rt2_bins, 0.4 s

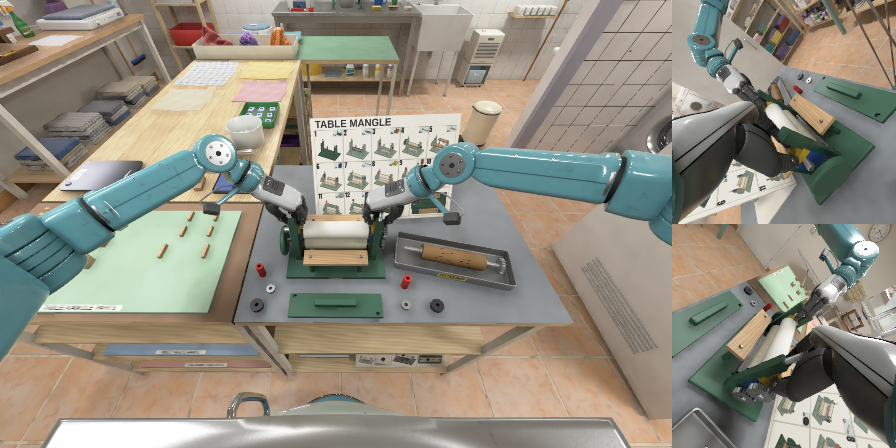R 500 -99 144, 17 4 -98, 8 100 5, 6, tips 16 32 124, 15 62 125, 6 44 70. L 503 101 144, 16 -9 -98, 13 99 -7, 7, tips 15 -32 124, 15 -63 126, 7 -44 70. Base. Head 0 50. Camera 116 0 594, 64 0 -77, 0 -100 0

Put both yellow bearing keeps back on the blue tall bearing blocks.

0 128 128 166 128 128 128 231 127 129 128 128 128 128 128 128 129 128 128 165 128 128 128 236 128 128 128 128 128 128 128 128 130 128 128 128 128 128
